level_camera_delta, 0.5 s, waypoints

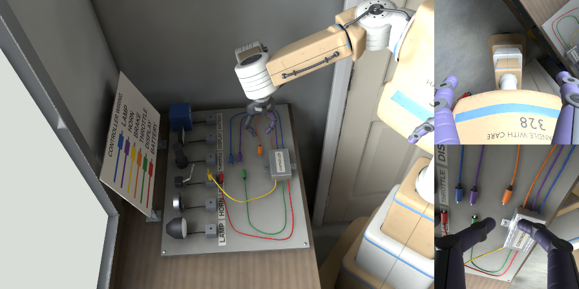R 31 1104 903, -2 99 -13, 97 6 25, 28, tips 0 -23 146, 0 22 146. L 354 644 442, 0 100 0, -78 0 63, 126, tips 0 75 146, 0 -74 147. Base. Camera 2090, -8 79 61, 99 10 0

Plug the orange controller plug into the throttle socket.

R497519517495534493500t500500500i500500500 L500500499 B500500500
